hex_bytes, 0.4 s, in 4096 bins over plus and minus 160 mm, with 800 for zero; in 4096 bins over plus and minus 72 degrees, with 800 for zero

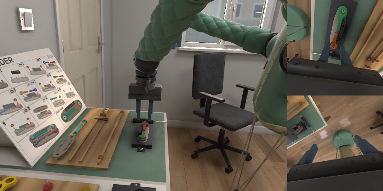R 143 76 916, 0 100 0, 34 0 94, 110. L 14 314 684, 0 100 0, -100 0 7, 29. Base. Camera 1190, 1 32 95, 100 -4 0

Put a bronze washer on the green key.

7FD7F67FF800800800000B949E07AF8037FD80FC99800800800
